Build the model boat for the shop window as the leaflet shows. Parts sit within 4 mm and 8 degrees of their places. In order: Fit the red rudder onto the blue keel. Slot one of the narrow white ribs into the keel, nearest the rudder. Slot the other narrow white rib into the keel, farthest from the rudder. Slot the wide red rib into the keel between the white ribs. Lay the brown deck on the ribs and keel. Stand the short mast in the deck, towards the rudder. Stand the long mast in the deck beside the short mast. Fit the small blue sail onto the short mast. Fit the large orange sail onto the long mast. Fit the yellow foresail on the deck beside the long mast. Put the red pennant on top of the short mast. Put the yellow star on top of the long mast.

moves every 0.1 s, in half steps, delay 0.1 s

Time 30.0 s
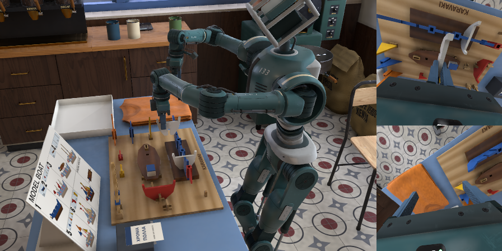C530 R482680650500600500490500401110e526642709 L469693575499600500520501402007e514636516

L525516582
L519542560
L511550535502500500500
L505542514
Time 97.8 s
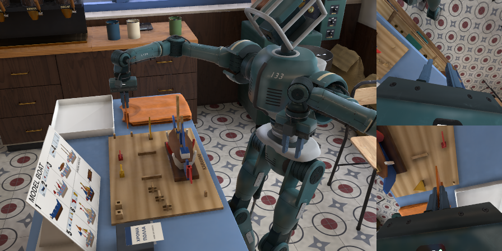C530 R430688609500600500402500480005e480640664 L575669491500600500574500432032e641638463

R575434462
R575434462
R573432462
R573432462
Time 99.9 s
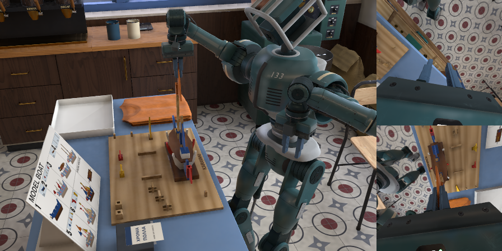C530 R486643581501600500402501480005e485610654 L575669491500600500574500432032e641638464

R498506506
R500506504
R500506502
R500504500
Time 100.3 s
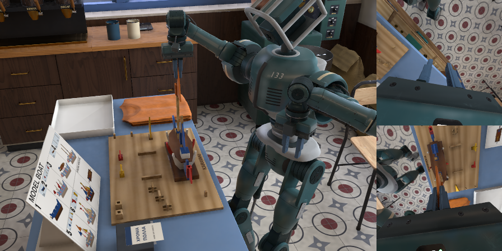C530 R486644582500600499402500479005e485611655 L575669491500600500574500432032e641638464

R500504500
R500506500
R500506500
R500504500
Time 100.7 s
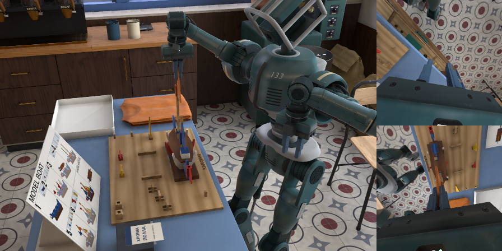C530 R486646582500600499402500479005e485612655 L575669491500600500574500432032e641638464

R500504500
R500508500
R500510500
R498510500
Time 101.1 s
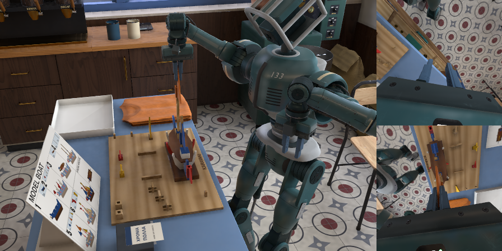C530 R486647582500600500402500479005e484612655 L575669491500600500574500432032e641638464

R500508500
hold
R500500500
hold
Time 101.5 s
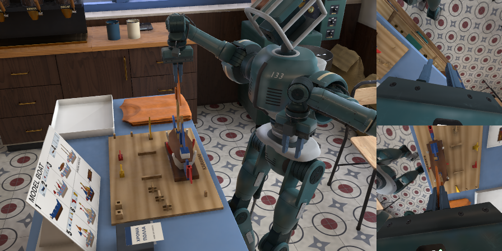C530 R486649582500600499402500479005e484613655 L575669491500600500574500432032e641638464

hold
R500510500
R500522500
R498534500
R498544500
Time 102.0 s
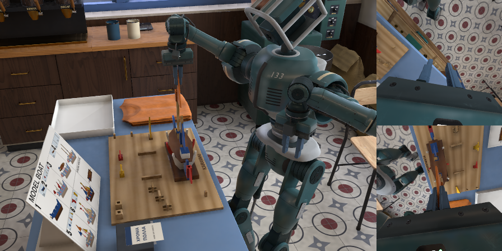C530 R486652582500600499402500479005e484614656 L575669491500600500574500432032e641638464

R500550500
R500554500e497514508
R500556500
R500556500
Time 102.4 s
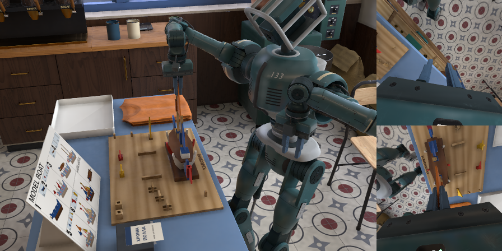C530 R485663582500600500402500479005e483618657 L575669491500600500574500432032e641638464

R500556500
R500554500500502500500
R500554500
R500554502
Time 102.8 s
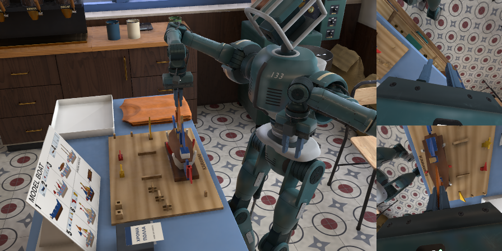C530 R486676582500600499402500480005e481623658 L575669491500600500574500432032e641638464

R498544502
R498532500
R500524500
R500516500
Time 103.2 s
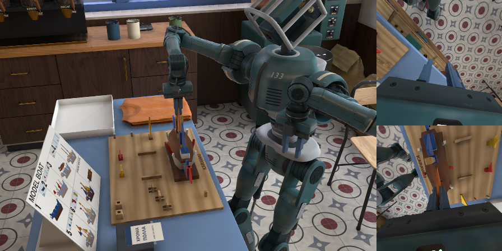C530 R486685583500600499402500480005e480627658 L575669491500600500574500432032e641638464

hold
hold
R500500500500500500528
hold
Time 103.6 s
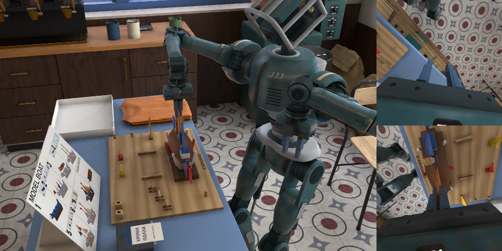C530 R486686583500600499402500480005e480628658 L575669491500600500574500432032e641638464

hold
hold
hold
hold
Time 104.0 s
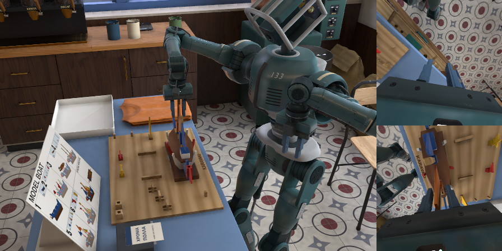C530 R486686583500600499402500480033e480628658 L575669491500600500574500432032e641638464

R500498500
R500488500
R500472500
R502448500e508472501
R502426500
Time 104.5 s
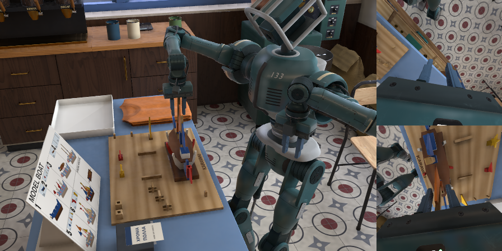C530 R485683583500600499402500480033e480627658 L575669491500600500574500432032e641638464

R498410502
R491408509
R473438534498500500500
R453478556496500500500
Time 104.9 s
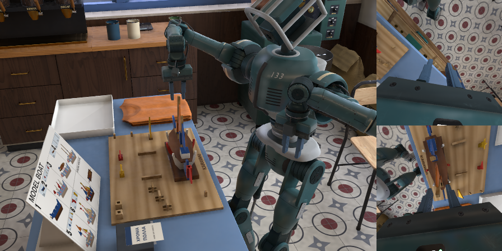C530 R485665583500600499402500480033e482620659 L575669491500600500574500432032e641638464

R440518567496500500500
R440544567496500498500
R440552565e525538560
R440552567498500500500
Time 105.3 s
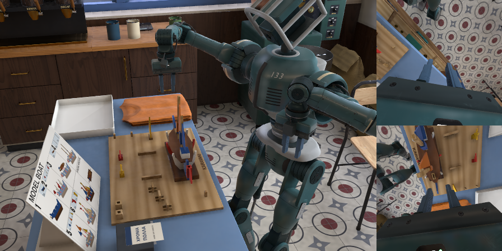C530 R473666597501600496402501480033e486627671 L575669491500600500574500432032e641638464

R442552566496500500500
R445556564496500500500
R449560558
R456566549498500502500
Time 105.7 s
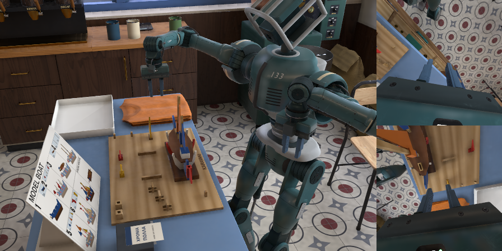C530 R460678612502600493402501480033e492635682 L575669491500600500574500432032e641638464

R467570537
R473572530498502500500
R482572519
R489568511
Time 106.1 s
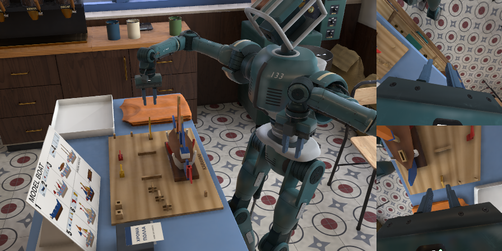C530 R452693621503600492402501480033e495640686 L575669491500600500574500432032e641638464

R496552506
R498534502
R498516500
hold
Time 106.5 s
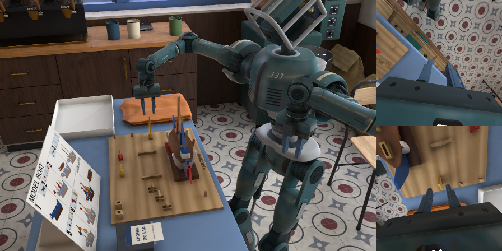C530 R451705622503600492402501480033e495643686 L575669491500600500574500432032e641638464

hold
hold
R502512500
R502526500500498500500
R500538502
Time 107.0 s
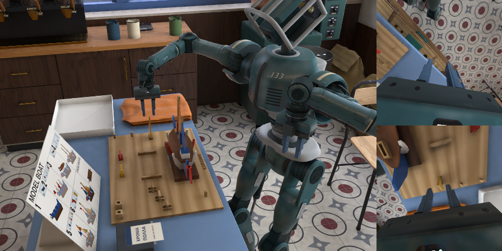C530 R451707622502600492402501480033e495643686 L575669491500600500574500432032e641638464

R500542502
R500538500
R500530500e498496494
R500516500
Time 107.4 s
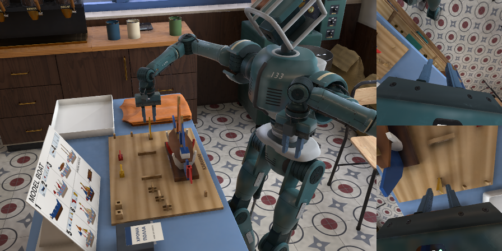C530 R451715622503600492402501479033e494644685 L575669491500600500574500432032e641638464

hold
hold
hold
R500500500500500500468
hold
